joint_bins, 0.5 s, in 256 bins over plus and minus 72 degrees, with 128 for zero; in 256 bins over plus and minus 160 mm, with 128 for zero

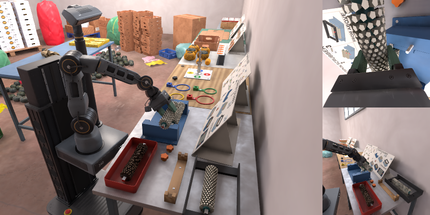R joints -33 -6 121 -32 28 -48, 455 197 165, 66 13 -74, -72 -19 -67, 51. Torso joints 335. Base. Camera 907 -654 757, -44 74 -51, 87 50 -1

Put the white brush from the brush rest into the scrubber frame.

93 134 122 105 149 172 111 128 128 128 128
